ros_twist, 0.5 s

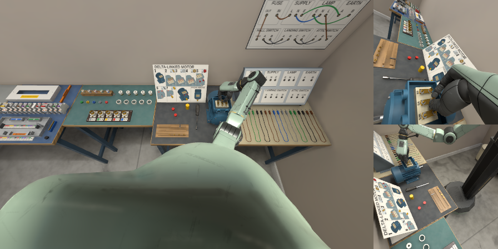R 723 -31 207, 0 0 -100, 35 94 0, 0, tips 19 44 149, 22 68 151, 8 54 75, -13 51 68. Base. Camera 92 20 914, 46 15 -88, 31 -95 0

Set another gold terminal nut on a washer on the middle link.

twist: {linear: {x: 0.001, y: -0.001, z: -0.005}, angular: {x: 0.00, y: 0.00, z: 0.00}}
gripper: {position: 0.000}
thumb: {thumb_x: 0.003, thumb_y: 0.000, thumb_z: 0.000}
index: {index_x: 0.000, index_y: 0.000, index_z: 0.000}
middle: {middle_x: 0.000, middle_y: 0.000, middle_z: 0.000}
ring: {ring_x: 0.000, ring_y: 0.000, ring_z: 0.000}
cmd_vel: {linear: {x: 0.000, y: 0.000}, angular: {z: 0.000}}
